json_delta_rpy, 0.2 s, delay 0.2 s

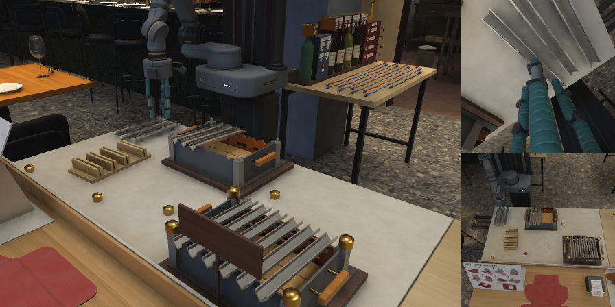R 354 -47 82, 1 1 -100, 6 -100 -1, 49. Base. Camera 1200 1071 544, -67 -61 -41, -67 74 0

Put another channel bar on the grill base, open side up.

{"arm": {"position": {"x": -0.3, "y": -1.3, "z": -3.8}}}
